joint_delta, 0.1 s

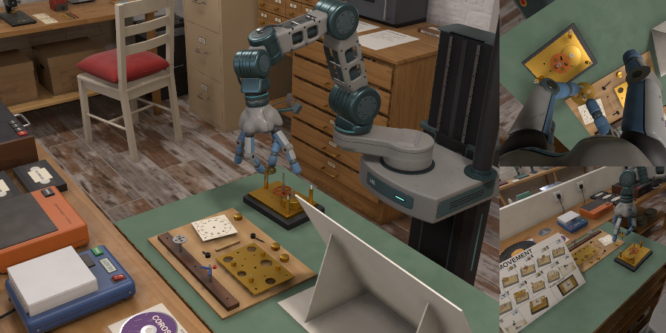R joints 54 -51 11 100 -30 69 8, 505 -70 984, -4 18 -98, 96 30 1, 24, tips 0 -21 157, 97 0 156, 0 22 158, -98 0 155. Torso joints 545. Base. Camera 1292 1094 1725, -47 -75 -47, -84 54 -1

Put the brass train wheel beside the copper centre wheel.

R547501483516454530403485t500511495i501500500m500485492r500500500
